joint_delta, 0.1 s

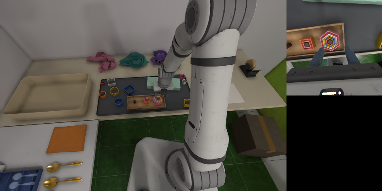R joints -18 29 128 1 23 5, 448 131 891, 0 1 -100, 22 -98 -1, 56. Torso joints 540. Camera -7 163 1559, 55 10 -83, 18 -98 0

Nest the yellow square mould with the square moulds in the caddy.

R574495509486497451500
